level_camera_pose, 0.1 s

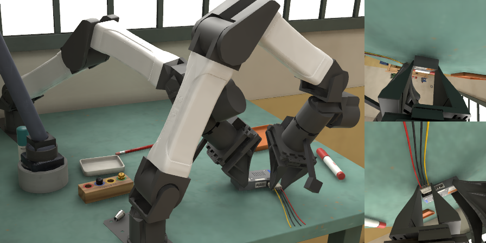R 219 512 958, -33 87 35, -93 -24 -28, 23. L 138 509 981, 70 68 22, -30 0 95, 44. Camera 529, 1 37 93, 100 -4 0
R555628490467587535407476472023 L535627495570568522470500595044

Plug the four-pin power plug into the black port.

R555628490466587535407476471013 L535627495570568522470500595034
